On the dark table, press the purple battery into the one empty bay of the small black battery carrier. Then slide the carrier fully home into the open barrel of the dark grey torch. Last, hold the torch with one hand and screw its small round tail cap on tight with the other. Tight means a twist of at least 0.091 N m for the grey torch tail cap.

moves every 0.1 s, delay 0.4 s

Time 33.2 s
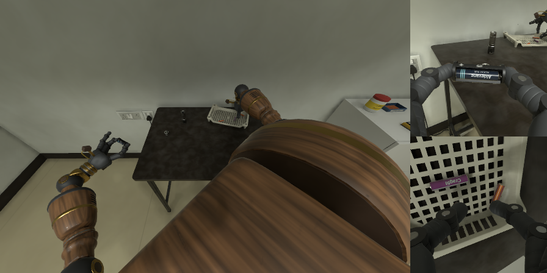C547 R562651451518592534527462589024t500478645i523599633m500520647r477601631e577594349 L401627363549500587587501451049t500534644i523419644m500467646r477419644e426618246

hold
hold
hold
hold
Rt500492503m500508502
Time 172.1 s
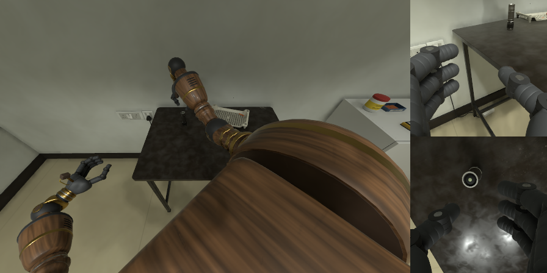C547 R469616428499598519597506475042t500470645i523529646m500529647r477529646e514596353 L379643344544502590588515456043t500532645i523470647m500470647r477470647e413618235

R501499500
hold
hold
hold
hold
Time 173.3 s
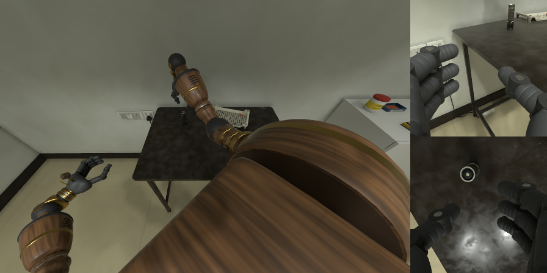C547 R470613426499598519597506475042t500470645i523529646m500529647r477529646e514596353 L379643344545502590588515456043t500532645i523470647m500470647r477470647e413618235

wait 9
L500499500
L500500501
L501500501
hold
L500499500
hold
R499500499 L500500499
hold
L500499499
done
